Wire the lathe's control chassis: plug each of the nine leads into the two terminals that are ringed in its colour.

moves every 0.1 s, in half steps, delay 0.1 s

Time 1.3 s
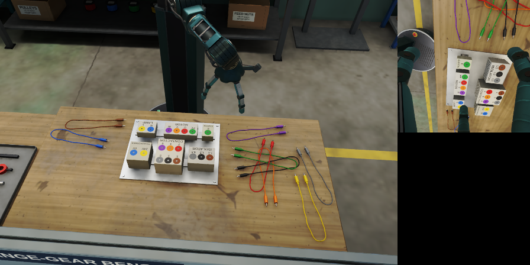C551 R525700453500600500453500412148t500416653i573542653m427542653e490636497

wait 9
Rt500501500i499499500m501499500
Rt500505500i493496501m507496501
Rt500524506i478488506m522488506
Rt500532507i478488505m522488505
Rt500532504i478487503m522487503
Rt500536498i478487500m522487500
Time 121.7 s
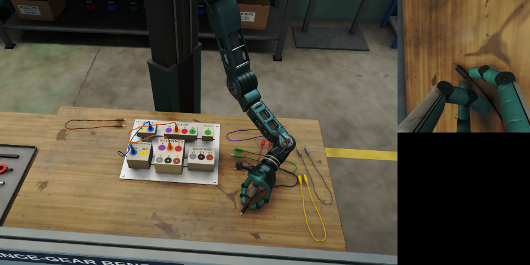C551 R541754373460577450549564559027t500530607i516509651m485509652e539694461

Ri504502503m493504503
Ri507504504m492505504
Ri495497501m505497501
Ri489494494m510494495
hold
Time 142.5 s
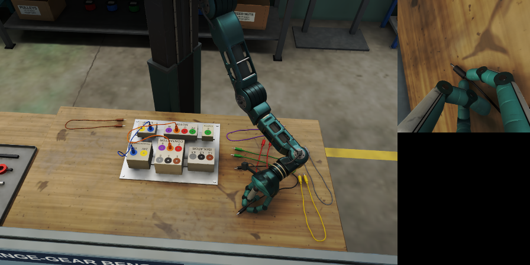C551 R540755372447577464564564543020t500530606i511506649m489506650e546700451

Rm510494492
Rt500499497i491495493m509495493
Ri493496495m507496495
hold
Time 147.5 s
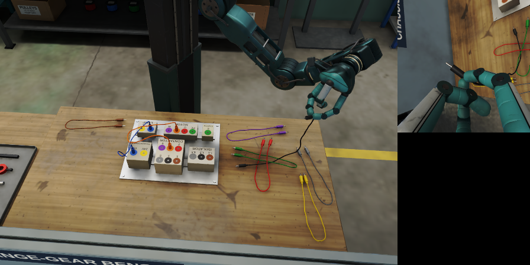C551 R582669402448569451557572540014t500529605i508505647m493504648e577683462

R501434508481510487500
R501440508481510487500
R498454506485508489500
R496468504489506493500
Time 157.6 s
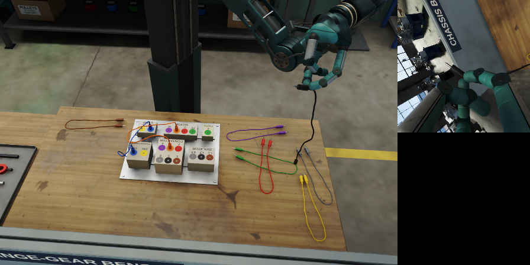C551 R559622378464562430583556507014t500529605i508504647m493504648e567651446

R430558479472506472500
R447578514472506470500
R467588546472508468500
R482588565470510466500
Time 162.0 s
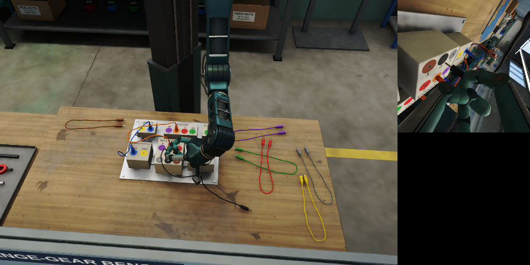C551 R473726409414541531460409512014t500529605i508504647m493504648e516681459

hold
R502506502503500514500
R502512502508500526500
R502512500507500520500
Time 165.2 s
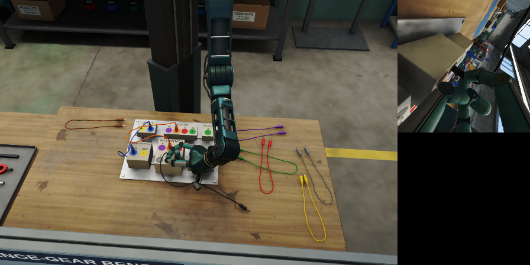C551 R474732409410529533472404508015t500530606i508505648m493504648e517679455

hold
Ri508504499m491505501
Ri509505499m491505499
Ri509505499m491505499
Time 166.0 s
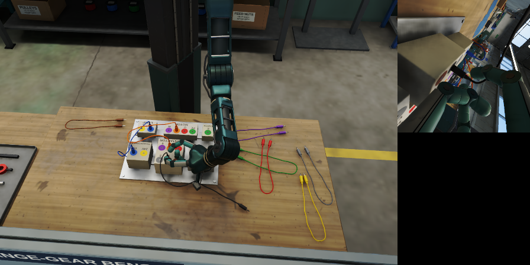C551 R474732409410529533472404508032t500529605i519511648m481511649e517679455

Rt500500501i498499503
hold
Rt500501502i500500501
hold
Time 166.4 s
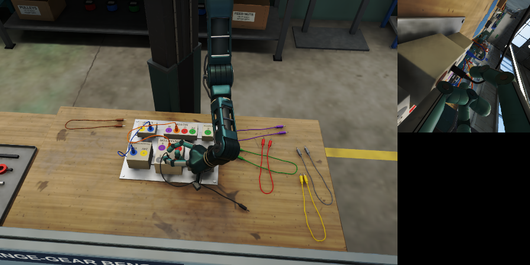C551 R474732409410529533472404508030t500529606i517510653m482510652e517679455

hold
R516492495
R533478488
R549456479500500496500
R560442474497500490500
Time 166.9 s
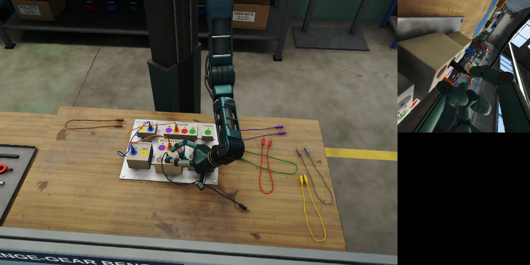C551 R478729408410530532472404508030t500530606i517510653m482510652e519679455

R577452459492500466500
R588472446488500445500
R586486442483500431500
R579496446477502425500
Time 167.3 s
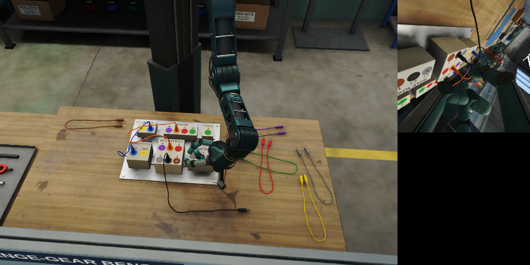C551 R495721399422555529446417514030t500530606i517510653m482510652e522676450

R571500451473506426500
R567504453471510426500
R565510453469512428500
R565518455467514428500
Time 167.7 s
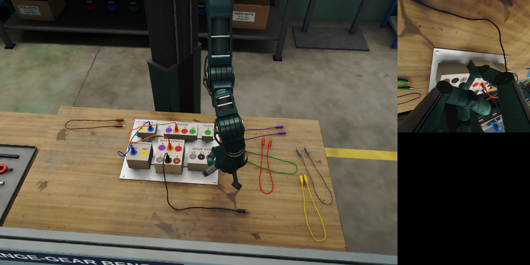C551 R512722388463591517413459529030t500530606i517510653m482510652e517675448

R567532457465518430500
R565548457463522432500
R556574464468522440500
R540590473475520452500
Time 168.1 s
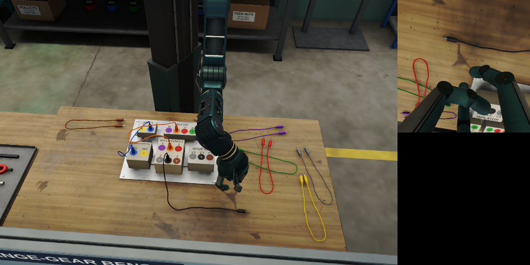C551 R527730378511599495411512543030t500530606i517510653m482510652e512678453

R523580484484514473500
R510558493
R502530498
hold
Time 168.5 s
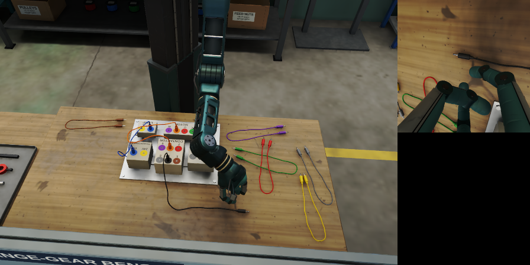C551 R532744375526595485417530548030t500530607i517510653m482510652e511680456

hold
hold
R502500500500500498500
R504500500 B500500499
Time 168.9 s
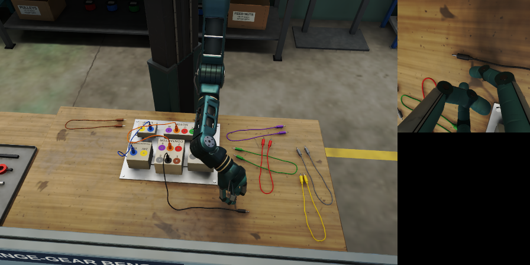C551 R532744375526595484418531548030t500530606i517510653m482510652e510680456

B500500498
R502500500 B499500496
R504500500 B499500495
R506500502500498500500 B499500494
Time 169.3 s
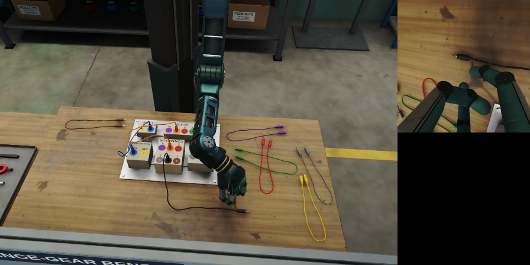C551 R532744375527595484418531548030t500530607i517510653m482510652e510680456

R510500501 B499500493
R512500501500498500500 B499500491
R514500501500498500500 B499500490
R516500501500496500500 B499500490
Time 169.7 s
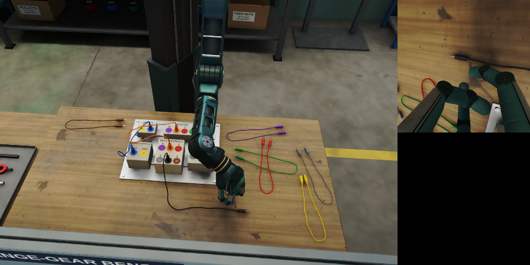C551 R530744375527595484419531549030t500530606i517510653m482510652e509680456

R520500501500496500500 B498500489
R522500502500496500500 B498500488
R522500502500496500500 B498500486
R524500502500496500500 B498500486
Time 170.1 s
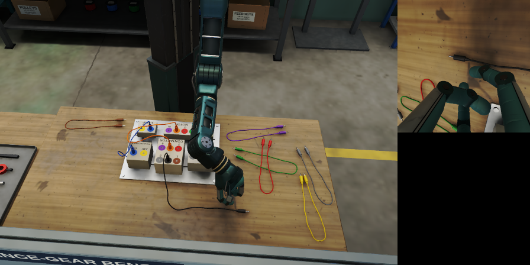C551 R530744375527595484419531549030t500530606i517510653m482510652e509680456

R526500502500494500500 B498500485
R530500504500494500500 B498500484
R530498504500494500500 B498500482
R532500504500494500500 B498500482
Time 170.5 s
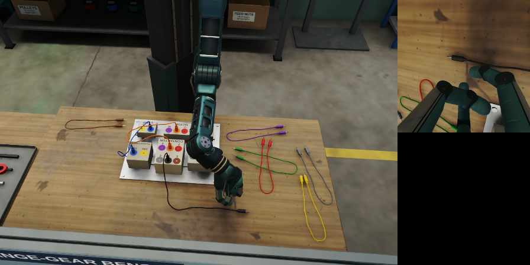C551 R529744374526595484419531550030t500530606i517510653m482510652e508680456

R534500504500494500500 B497500482
R538500503500492500500 B497500481
R538498503500492500500 B497500479
R538498503500492500500 B497500478
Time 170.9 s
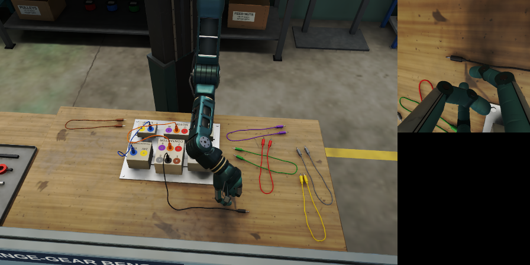C551 R528744374526595484419531550030t500530606i517510653m482510652e506680456

R540500503500492500500 B497500478
R542500505500492500500 B497500478
R544500505500492498500 B497500477
R546500505500492498500 B497500477
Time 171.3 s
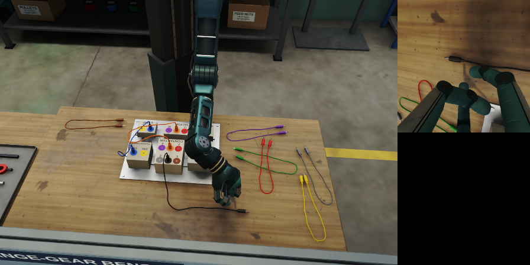C551 R527744374526595484419530551030t500530607i517510653m482510652e505680456

R546500505500490500500 B497500476
R548500505500490500500 B496500476
R548500505500490500500 B496500475
R549500507500490500500 B497500475
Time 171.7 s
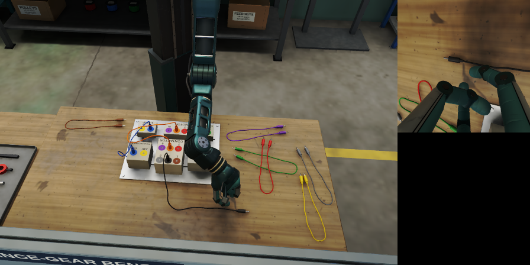C551 R527744374526595484420531551030t500530606i517510653m482510652e504680456

R549500507500490500500 B497500474
R553500506500490500500 B496500474
R552500504500490500500 B496500474
R553500506500490498500 B497500474
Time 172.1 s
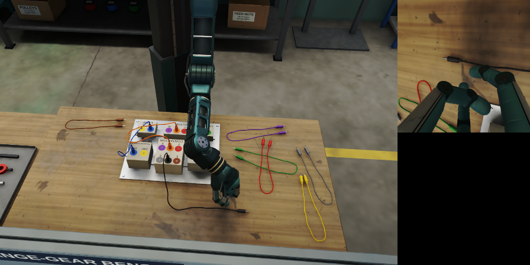C551 R526744374526595484420530551030t500530607i517510653m482510652e502679456

R553500506500490498500 B497500474
R553500506500490500500 B496500474
R554500504500490500500 B496500474
R555498506500490500500 B496500474
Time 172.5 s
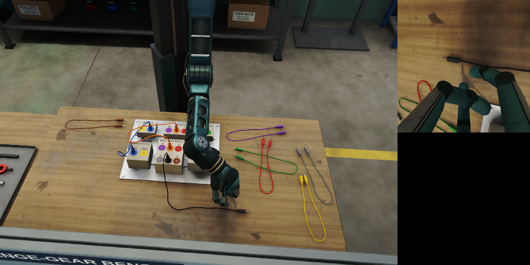C551 R526744374526595484420531551030t500530606i517510653m482510652e501679456

R553498506500490500500 B496500474
R553500506498490500500 B496500475
R552500504500490498500 B497500475
R553500506500490498500 B497500475
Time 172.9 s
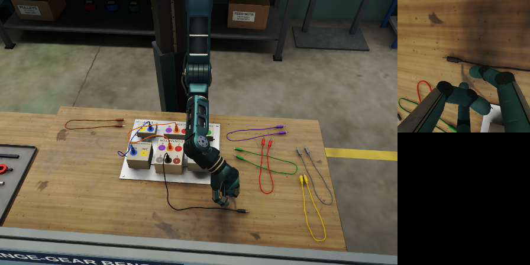C551 R526744374526595483420531551030t500530606i517510653m482510652e500679457

R550500505500490500500 B497500475
R551500507500490500500 B496500476
R550498505500490500500 B497500476
R551500507500490500500 B497500476
